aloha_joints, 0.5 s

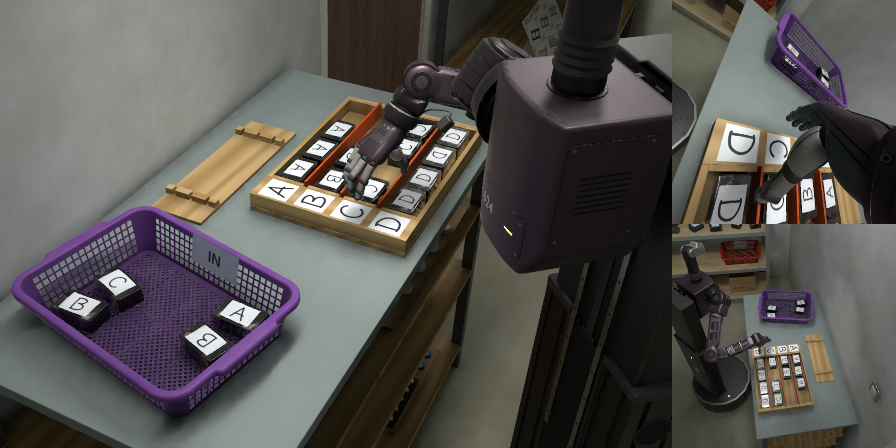R joints -58 23 63 129 79 -74 -47, 145 -407 119, -6 -10 -99, 93 35 -10, 81, tips 13 -15 100, 18 94 102, 3 95 103, -11 95 100, -24 92 82. Torso joints 767. Base. Camera 516 708 924, -20 -77 -61, -97 25 1
[-1.016, 0.399, 1.104, 2.248, 1.381, -1.284, -0.829, 1.00, 0.013, -0.015, 0.100, 0.018, 0.094, 0.102, 0.003, 0.095, 0.103, -0.011, 0.095, 0.100, -0.024, 0.092, 0.082, 0.767, 0.000, 0.000, 0.000]

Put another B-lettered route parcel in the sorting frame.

[-0.786, 0.861, 0.654, 2.224, 1.430, -1.205, -0.924, 1.00, 0.013, -0.016, 0.101, 0.018, 0.095, 0.102, 0.003, 0.095, 0.103, -0.011, 0.095, 0.100, -0.024, 0.092, 0.082, 0.767, 0.000, 0.000, 0.000]
